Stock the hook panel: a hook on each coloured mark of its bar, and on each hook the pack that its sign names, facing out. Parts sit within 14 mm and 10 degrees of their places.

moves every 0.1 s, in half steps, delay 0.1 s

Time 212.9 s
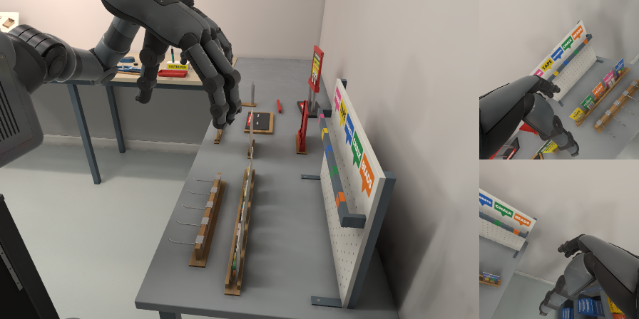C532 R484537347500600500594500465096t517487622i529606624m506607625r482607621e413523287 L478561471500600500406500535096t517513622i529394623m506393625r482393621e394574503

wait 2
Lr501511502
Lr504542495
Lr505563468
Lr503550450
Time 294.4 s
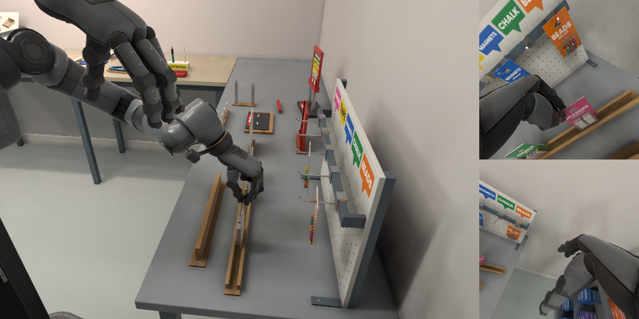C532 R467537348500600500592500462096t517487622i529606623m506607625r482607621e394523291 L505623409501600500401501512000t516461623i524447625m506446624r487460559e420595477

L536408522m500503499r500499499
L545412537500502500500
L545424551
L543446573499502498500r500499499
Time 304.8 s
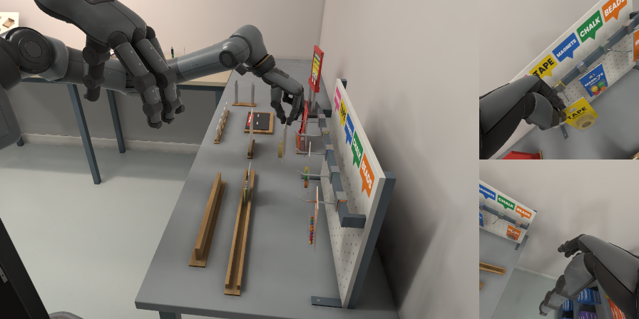C532 R467537348500600500592500462096t517487622i529606623m506607625r482607621e394523291 L533593452508600497403509522000t517461623i524447625m506446624r486458556e425578487

L526508496494498495500
L529506498494498495500
L526510496
L522512497
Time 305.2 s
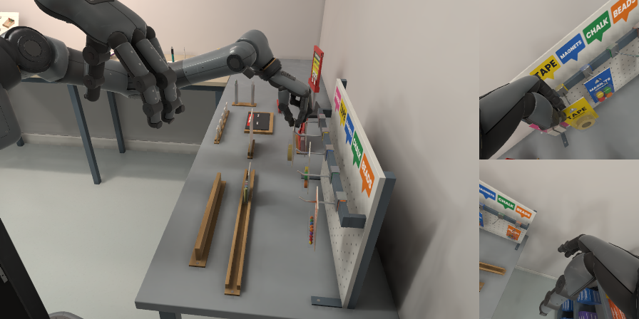C532 R467537348500600500592500462096t517487622i529606623m506607625r482607621e394523291 L539594452512599493403513520000t517461623i524447625m506446624r486458556e428579484

L524510497
L526510496
L526508496t502490497
L524506497
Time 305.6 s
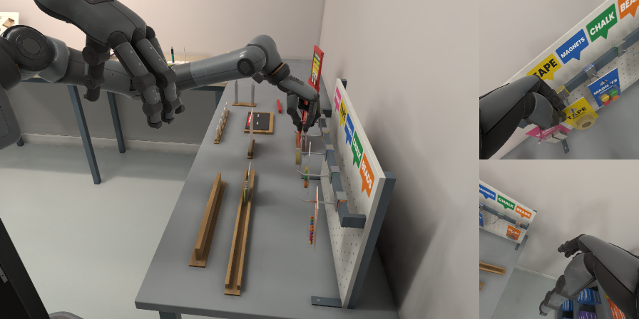C532 R467537348500600500592500462096t517487622i529606623m506607625r482607621e394523291 L545597451512599493403513520000t517461623i524447625m506446624r486458556e431578480

L514502498
hold
hold
hold
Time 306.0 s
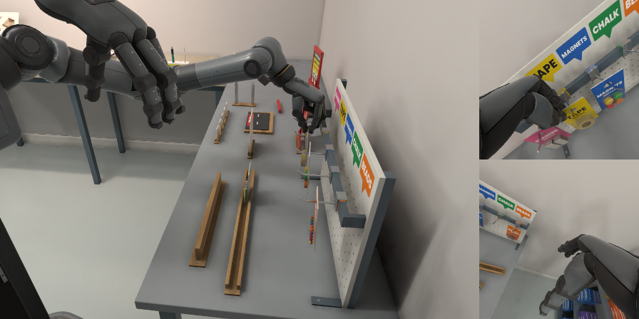C532 R467537348500600500592500462096t517487622i529606623m506607625r482607621e394523291 L547598450512599493403513520000t517461623i524447625m506446624r486458556e434578478

hold
Lt502493498i500505498m500502499
Lt501498499i500502499m500501499
Lt500501500i500499500m500499500
Lt500501500i500499500m500499500
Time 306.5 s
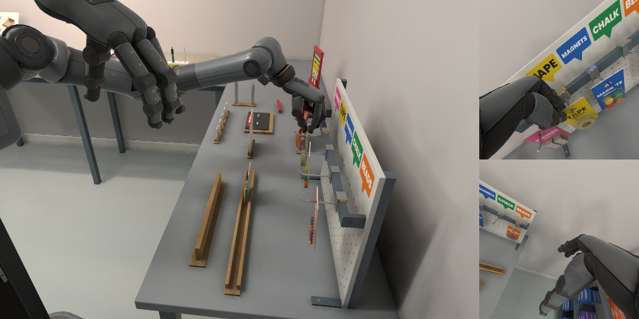C532 R467537348500600500592500462096t517487622i529606623m506607625r482607621e394523291 L547598450512599493403513520000t517462623i524446625m506446624r486458556e434578478

Lt500501500i500498500m500498500
L500500500t500502500i500497500m500497500
Lt500504500i500496500m500496500
Lt500503500i500495500r500501503
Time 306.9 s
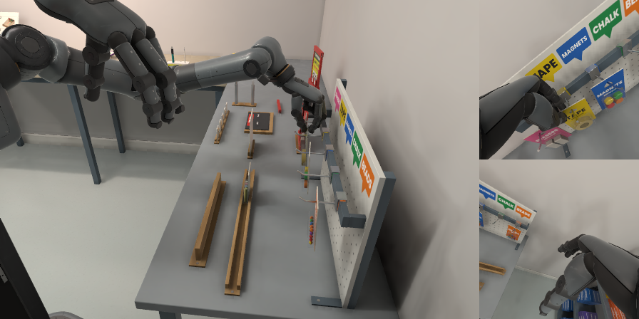C532 R467537348500600500592500462096t517487622i529606623m506607625r482607621e394523291 L547598451512599493403513520004t517464624i524444625m506443624r486458556e434578478

Lr500502506
Lr500502508
L500498500
L500486500r500500504
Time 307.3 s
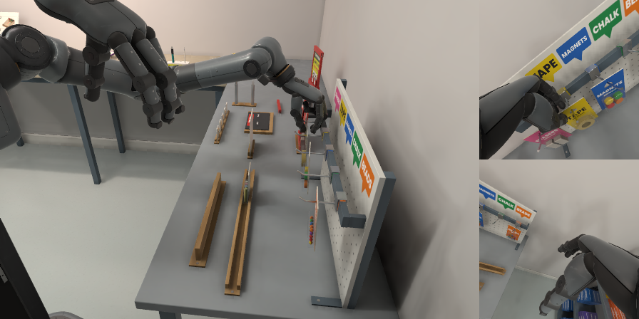C532 R467537348500600500592500462096t517487622i529606623m506607625r482607621e394523291 L547598451512599493403513520009t517466623i525439625m506441624r487460563e434578478

L498474501
L492464500501500502500i500501500r500500502
L485460500501498504500
L470472503504496505500
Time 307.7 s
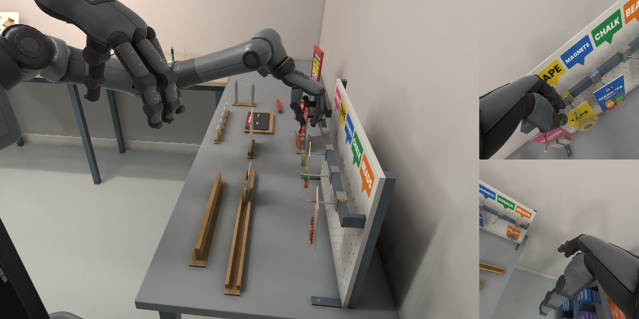C532 R467537348500600500592500462096t517487622i529606623m506607625r482607621e394523291 L546592451511599493403512520009t517466623i525440625m506441624r487460566e434576478

L451488504507494508500
L433502508508492512500
L421512509507490515500
L419530510505492511500
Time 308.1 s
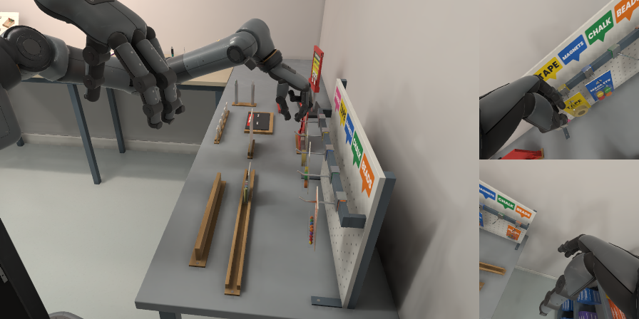C532 R467537348500600500592500462096t517487622i529606623m506607625r482607621e394523291 L534590452504600498401505515009t517466624i525440625m506441624r487460567e430576483

L423550509504496507500
L429566507
L435574507
L447578506
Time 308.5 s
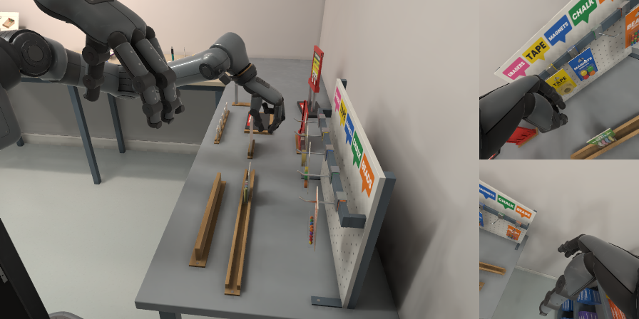C532 R467537348500600500592500462096t517487622i529606623m506607625r482607621e394523291 L518602454500600500401500512009t517466624i525440625m506441624r487460567e417582491

L459580504501498502500
L473578502
L485570500
L494554502
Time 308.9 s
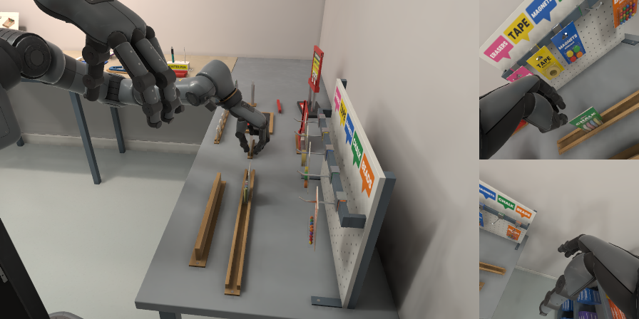C532 R467537348500600500592500462096t517487622i529606623m506607625r482607621e394523291 L510619454500600500401500511009t517466624i525440625m506441624r487460567e405589493

L500536500
L500518500
hold
hold
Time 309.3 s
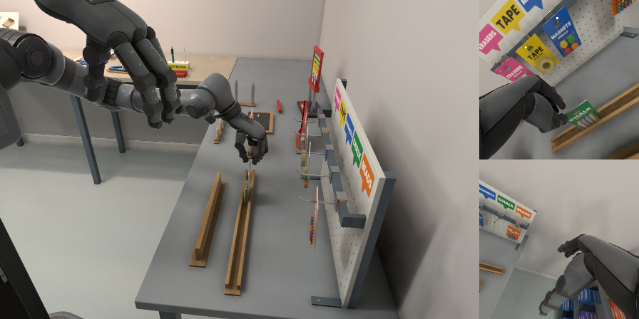C532 R467537348500600500592500462096t517487622i529606623m506607625r482607621e394523291 L510625454500600500401500511009t517466624i525440625m506441624r487460567e403592492

hold
L499518498t500495500i499506500m500504501
L499534498498502499500
L499526498t500495500i499507499m500505500
L500508500500500500500t500495500m500506499
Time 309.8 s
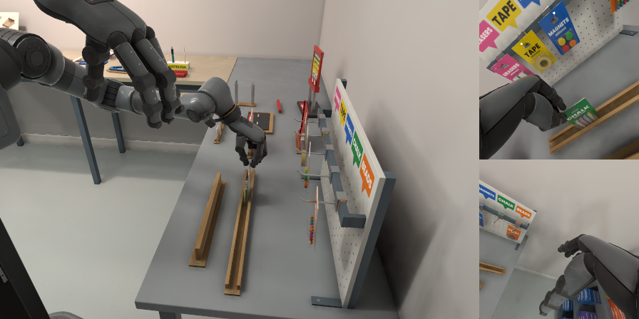C532 R467537348500600500592500462096t517487622i529606623m506607625r482607621e394523291 L510629454500600500401500512002t517463624i524444625m506443625r487460567e402593491

Lt500498499i500502499m500501499
Lt501494498i500503499m500502499r500500498
Lt501490496i500505498m500503498r500500497
Lm500504498r500500497
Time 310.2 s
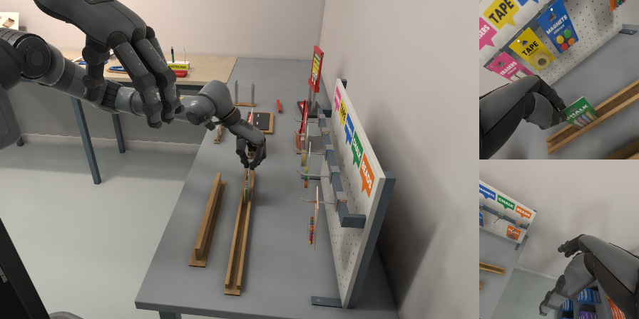C532 R467537348500600500592500462096t517487622i529606623m506607625r482607621e394523291 L510630454500600500401500512000t517462624i524446625m506446625r487460566e402593491

Lt501490497i499506498m500505498r500500497
L498498501r500500497
L498486501r500500497
L500472500r500500497
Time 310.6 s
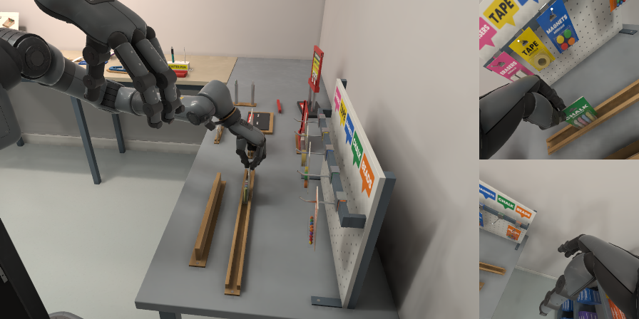C532 R467537348500600500592500462096t517487622i529606623m506607625r482607621e394523291 L509630454500600500401500512000t517461623i524447625m506446624r487460562e402593491

L503452497e514480510
L506436494m500504498r500499497
L515422489
L526414482
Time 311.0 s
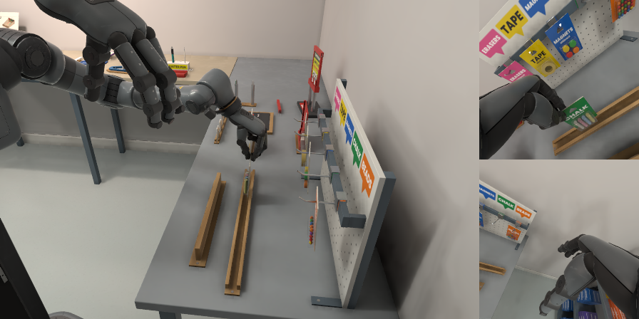C532 R467537348500600500592500462096t517487622i529606623m506607625r482607621e394523291 L510620454500600500401500512000t517461624i524447625m506446624r487459559e405590493

L533414471500502500500r500499499
L534420460
L533436442499504498500
L530452426499506496500
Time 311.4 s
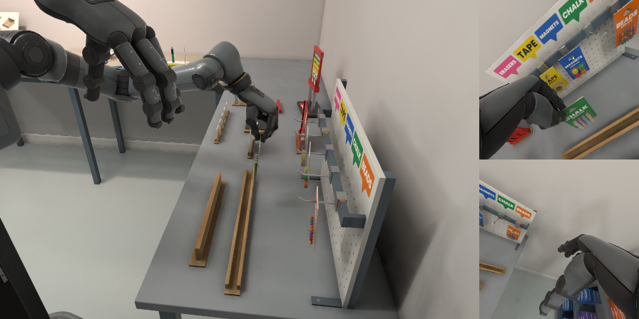C532 R467537348500600500592500462096t517487622i529606623m506607625r482607621e394523291 L517602448500600500401500512000t517461624i524447625m506446624r487458557e416584490

L524472413499506496500
L520486406498506494500
L517492405496506495500
L518492407496506495500
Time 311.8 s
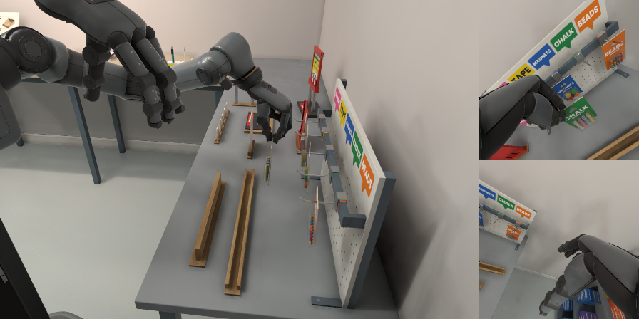C532 R467537348500600500592500462096t517487622i529606623m506607625r482607621e394523291 L523595430503600499401503517000t517461624i524447625m506446624r487458557e428582482

L516492416498506494500
L513494427499506496500
L509496447
L506498465499502498500
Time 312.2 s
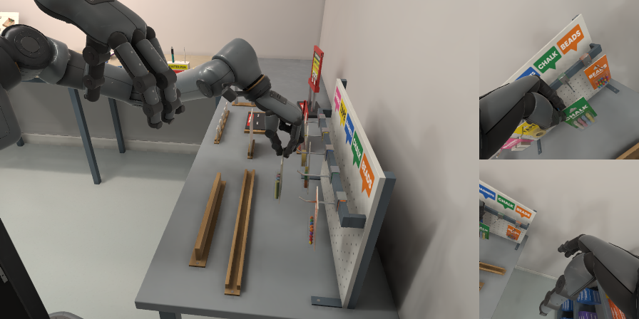C532 R467537348500600500592500462096t517487622i529606623m506607625r482607621e394523291 L527593411506600498402506521000t517461624i524447625m506446624r487458557e436582471

L504498484499502498500
L499500496498502499500
hold
hold
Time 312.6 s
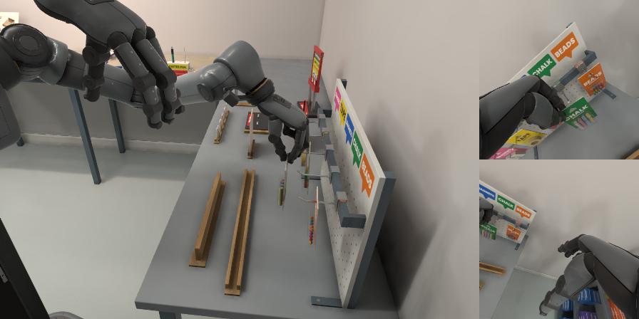C532 R467537348500600500592500462096t517487622i529606623m506607625r482607621e394523291 L528593406507600497403507523000t517461624i524447625m506446624r487458557e437582468

L512500498497500497500
L524502497494502495500
L528504496494502495500
L529504498495500497500
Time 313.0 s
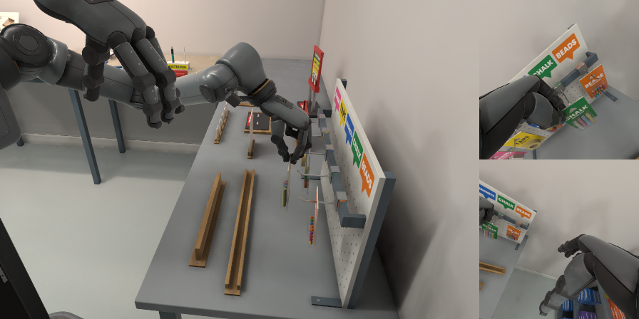C532 R467537348500600500592500462096t517487622i529606623m506607625r482607621e394523291 L530593406509599495403510523000t517461624i524447625m506446624r487458557e437582468

L525508499
L522512497
L524512495
L526510496
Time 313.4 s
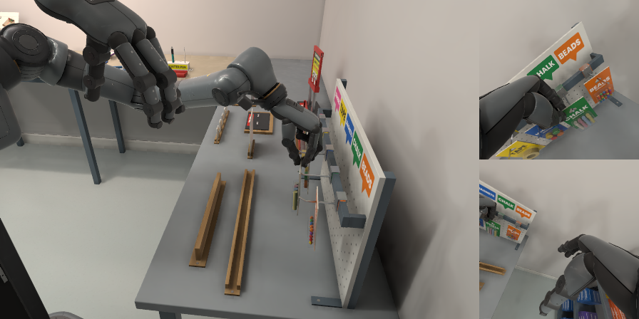C532 R467537348500600500592500462096t517487622i529606623m506607625r482607621e394523291 L536595405510599492403511523000t517461624i524447625m506446624r487458557e439582465

L526508496
L522504497
L512504498
hold
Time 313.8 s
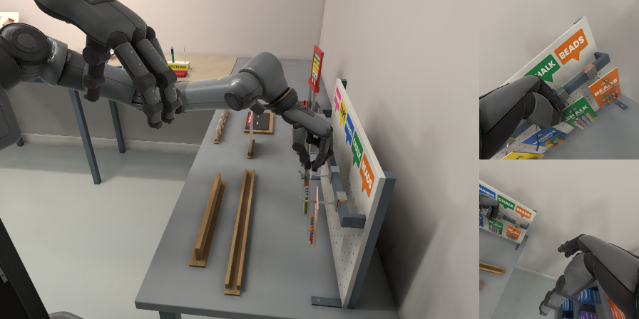C532 R467537348500600500592500462096t517487622i529606623m506607625r482607621e394523291 L542597404510599493403511523000t517461624i524446625m506446624r487458557e441580461

hold
hold
Lt501495498i500503499m500502499
Lt501500500i500501500m500501500
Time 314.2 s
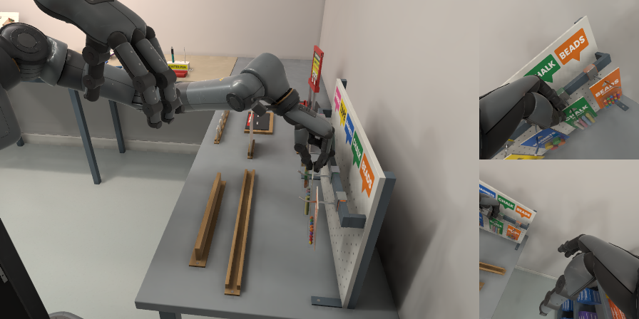C532 R467537348500600500592500462096t517487622i529606623m506607625r482607621e394523291 L542597404510599493403511523000t517461624i524446625m506446624r487458557e442580461

Lt500501500i500499500m500499500
Lt500501500i500498500m500498500
Lt500502500i500497500m500497500
Lt500502500i500497500m500497500
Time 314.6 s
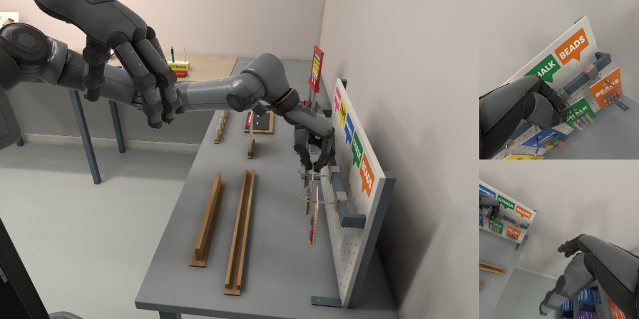C532 R467537348500600500592500462096t517487622i529606623m506607625r482607621e394523291 L542597404510599493403511523001t517463624i524445625m506445625r487458557e442580461

Lt500504500i500495500m500496500r500501504
Lt500503500r500502506
Li500498500r500502506
Lm500499500r500500505
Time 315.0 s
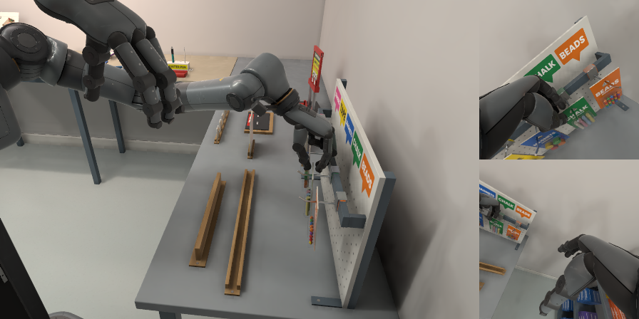C532 R467537348500600500592500462096t517487622i529606623m506607625r482607621e394523291 L542597404510599493403511523009t517466624i525440625m506441625r487459560e442580461

L500492500r500500504
L500478500
L496466501
L489460505501498502500
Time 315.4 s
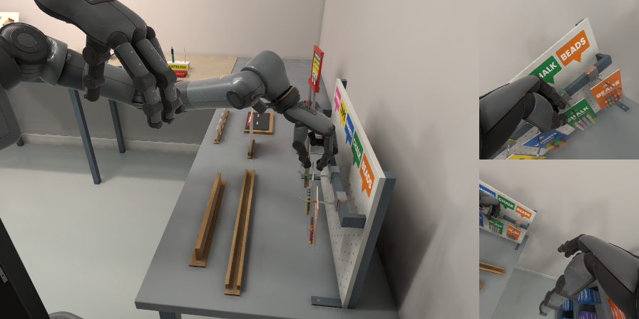C532 R467537348500600500592500462096t517487622i529606623m506607625r482607621e394523291 L542595404510599493403511523010t517467624i525440625m506440625r487460566e442580461

L477466513503496503500
L461482522506492505500
L446496529507490508500
L439500533508488512500
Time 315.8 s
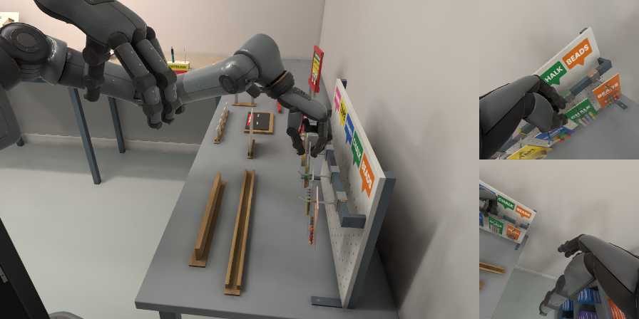C532 R467537347500600500592500462096t517487622i529606623m506607625r482607621e394523291 L537589407508600495402509520010t517467624i525440625m506440625r487460566e441578464

L445498531505488511500e483500532
L457500524505492509500
L475500514504494505500
hold
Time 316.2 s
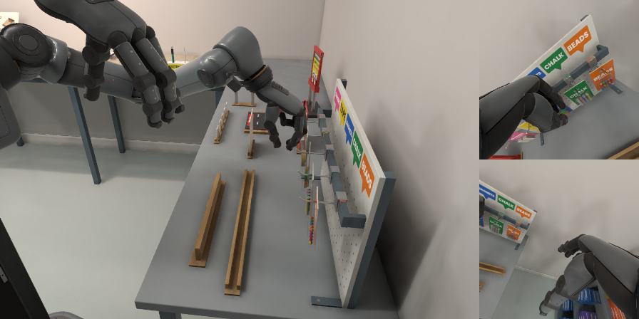C532 R467537348500600500592500462096t517487622i529606623m506607625r482607621e394523291 L525589414502600499401502512010t517467624i525440625m506440625r487460566e437579471

L498500501501500502500
L500500500
hold
L494498506t500505500i500495500m500495500
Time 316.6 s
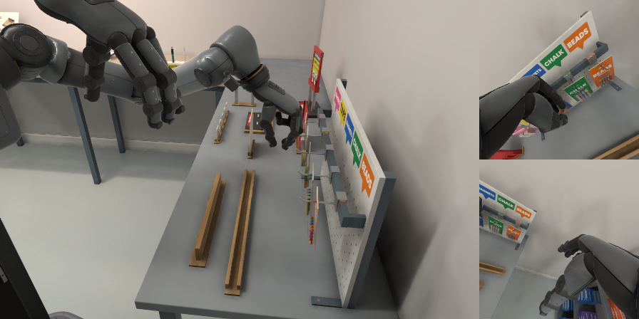C532 R467537348500600500592500462096t517487622i529606623m506607625r482607621e394523291 L524589414500600500401500511010t517467624i525440625m506440625r487460566e437579471

L484494515t500511500i501489500m500489500
L468490531t500515500i501486500m500485500
L449484547t500515500i501485500m500485500
L435480562
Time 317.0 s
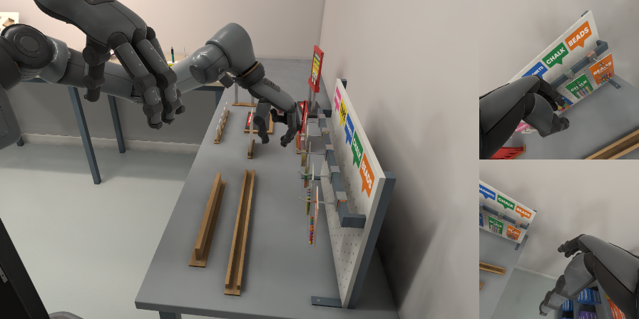C532 R467537347500600500592500462096t517487622i529606623m506607625r482607621e394523291 L520588418500600500401500511030t517476624i526430625m506430625r487460566e434580475

L427478570
L425478571
L429480563
L443482553
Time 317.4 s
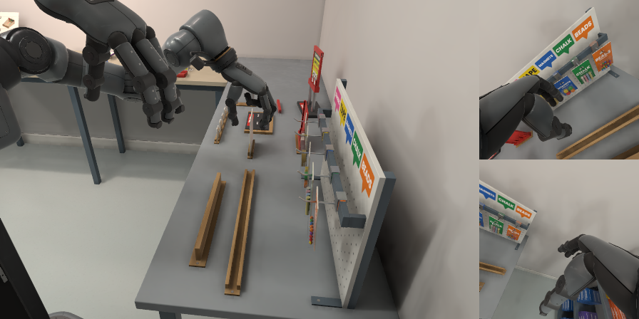C532 R467537348500600500592500462096t517487622i529606623m506607625r482607621e394523291 L505583432501600499401501511049t517486624i527420625m506420625r487460566e422582487

L461488537
L479494521
L492498509
hold
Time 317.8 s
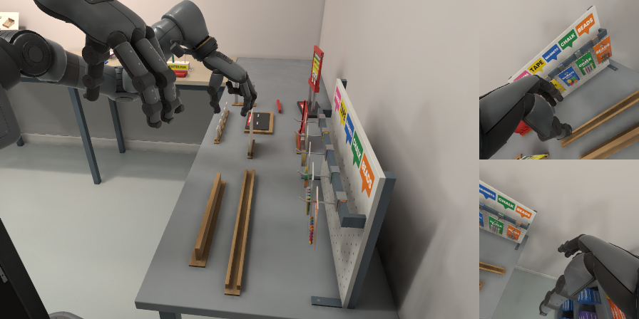C532 R467537348500600500592500462096t517487622i529606623m506607625r482607621e394523291 L496580440501600500401501511050t517486624i527420625m506420625r487460566e414584491

hold
hold
hold
hold
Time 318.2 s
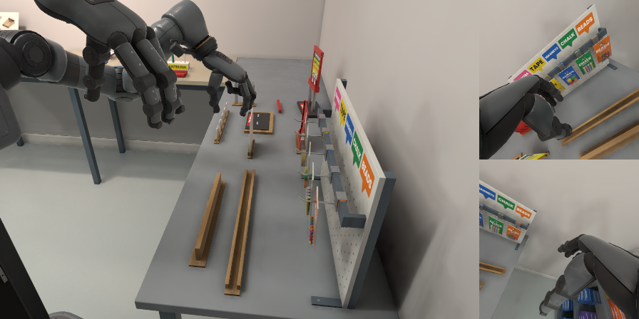C532 R467537348500600500592500462096t517487622i529606623m506607625r482607621e394523291 L496580441500600500401500511050t517486624i527420625m506420625r487460566e414584492

hold
hold
hold
hold
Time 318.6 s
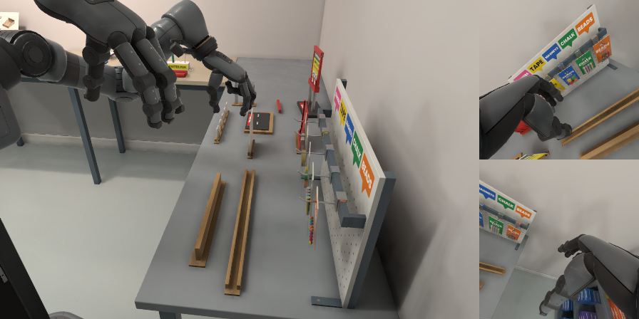C532 R467537348500600500592500462096t517487622i529606623m506607625r482607621e394523291 L496580441500600500401500511050t517486624i527420625m506420625r487460566e414584491

hold
hold
hold
hold
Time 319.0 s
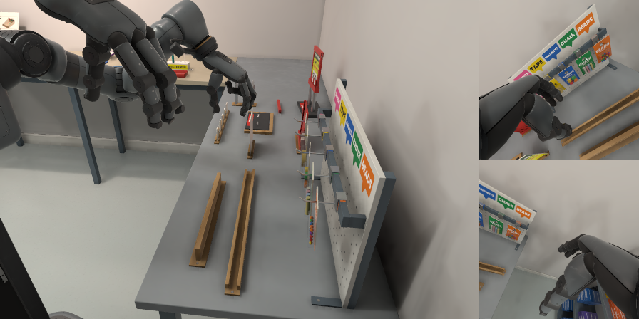C532 R467537348500600500592500462096t517487622i529606623m506607625r482607621e394523291 L496580441500600500401500511050t517486624i527420625m506420625r487460566e414584491

done
